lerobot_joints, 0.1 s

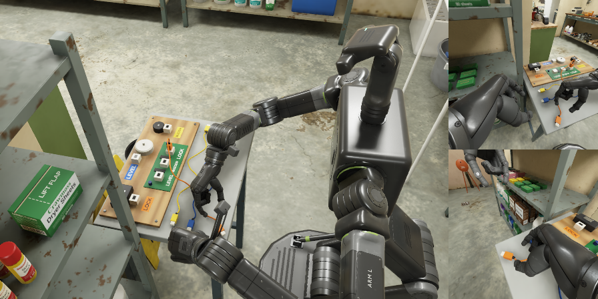R joints 58 9 -59 96 62 -65 39, 407 168 919, -38 43 -82, 74 68 1, 23, tips 15 21 124, 15 73 125, 7 43 74, -10 40 66, -21 39 60. L joints 124 94 -110 116 107 -53 32, 415 330 1036, 0 -57 -82, -100 1 0, 23, tips 15 -20 125, 15 -74 126, 7 -43 74, -10 -40 66, -21 -39 60. Torso joints 262. Base. Camera 219 808 1910, 15 -66 -74, -98 -22 -1
{"right_j1.pos": 58.4, "right_j2.pos": 8.8, "right_j3.pos": -59.3, "right_j4.pos": 96.4, "right_j5.pos": 62.4, "right_j6.pos": -64.7, "right_j7.pos": 39.5, "right_grip.pos": 24, "right_thumb_x.pos": 14.7, "right_thumb_y.pos": 20.8, "right_thumb_z.pos": 124.2, "right_index_x.pos": 15.1, "right_index_y.pos": 73.3, "right_index_z.pos": 124.8, "right_middle_x.pos": 6.6, "right_middle_y.pos": 43.4, "right_middle_z.pos": 74.5, "right_ring_x.pos": -9.7, "right_ring_y.pos": 40.2, "right_ring_z.pos": 66.2, "right_little_x.pos": -21.4, "right_little_y.pos": 39.1, "right_little_z.pos": 59.7, "left_j1.pos": 124.2, "left_j2.pos": 93.8, "left_j3.pos": -109.6, "left_j4.pos": 116.5, "left_j5.pos": 106.6, "left_j6.pos": -53.1, "left_j7.pos": 31.7, "left_grip.pos": 24, "left_thumb_x.pos": 14.6, "left_thumb_y.pos": -20.2, "left_thumb_z.pos": 124.6, "left_index_x.pos": 14.9, "left_index_y.pos": -73.8, "left_index_z.pos": 125.8, "left_middle_x.pos": 6.6, "left_middle_y.pos": -43.2, "left_middle_z.pos": 74.5, "left_ring_x.pos": -9.6, "left_ring_y.pos": -40.0, "left_ring_z.pos": 66.0, "left_little_x.pos": -21.1, "left_little_y.pos": -38.9, "left_little_z.pos": 59.5, "t1.pos": 262.0, "forward.pos": 0.0, "left.pos": 0.0, "turn_left.pos": 0.0}

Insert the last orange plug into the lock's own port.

{"right_j1.pos": 57.4, "right_j2.pos": 8.3, "right_j3.pos": -60.1, "right_j4.pos": 96.5, "right_j5.pos": 61.0, "right_j6.pos": -64.0, "right_j7.pos": 40.0, "right_grip.pos": 17, "right_thumb_x.pos": 14.7, "right_thumb_y.pos": 25.7, "right_thumb_z.pos": 124.2, "right_index_x.pos": 15.1, "right_index_y.pos": 70.3, "right_index_z.pos": 124.8, "right_middle_x.pos": 6.8, "right_middle_y.pos": 43.5, "right_middle_z.pos": 74.0, "right_ring_x.pos": -9.7, "right_ring_y.pos": 40.2, "right_ring_z.pos": 66.3, "right_little_x.pos": -21.1, "right_little_y.pos": 39.0, "right_little_z.pos": 59.0, "left_j1.pos": 124.2, "left_j2.pos": 93.8, "left_j3.pos": -109.6, "left_j4.pos": 116.4, "left_j5.pos": 106.6, "left_j6.pos": -53.2, "left_j7.pos": 31.6, "left_grip.pos": 24, "left_thumb_x.pos": 14.7, "left_thumb_y.pos": -20.1, "left_thumb_z.pos": 124.6, "left_index_x.pos": 14.8, "left_index_y.pos": -73.7, "left_index_z.pos": 125.8, "left_middle_x.pos": 6.6, "left_middle_y.pos": -43.3, "left_middle_z.pos": 74.6, "left_ring_x.pos": -9.6, "left_ring_y.pos": -40.0, "left_ring_z.pos": 65.5, "left_little_x.pos": -20.9, "left_little_y.pos": -38.8, "left_little_z.pos": 59.5, "t1.pos": 262.0, "forward.pos": 0.0, "left.pos": 0.0, "turn_left.pos": 0.0}
